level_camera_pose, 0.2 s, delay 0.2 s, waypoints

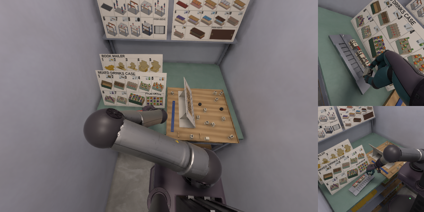R -85 737 387, -8 99 10, -58 -12 80, 9, tips 16 30 124, 16 63 125, 6 45 63, -10 43 56, -22 42 51. Base. Head 3 57. Camera 842, 0 84 54, 100 0 0
R479684347492599510442488580009t500500500i500500500m500500500r500500500l500500500 B500500500 E500500

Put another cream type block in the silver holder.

R476688350497599513472486595000t502517495i502484494r500499500l501499500
